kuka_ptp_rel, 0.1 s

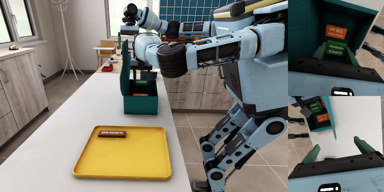R joints 103 22 -57 59 84 -103 -61, 621 -169 280, -2 31 -95, 99 11 1, 110. L joints 94 11 -77 81 73 -96 -18, 515 17 126, 0 -1 -100, -100 -10 0, 58. Torso joints 457. Base. Camera 386 850 430, 12 -90 -42, -99 -14 1

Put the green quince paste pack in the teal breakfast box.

R: PTP_REL {A1 0.03, A2 -0.06, A3 -0.02, A4 -0.07, A5 -0.02, A6 0.00, A7 0.00}
L: PTP_REL {A1 -1.41, A2 -1.30, A3 -0.84, A4 -2.32, A5 -1.34, A6 1.56, A7 -0.34}
L: GRIP(54.8)
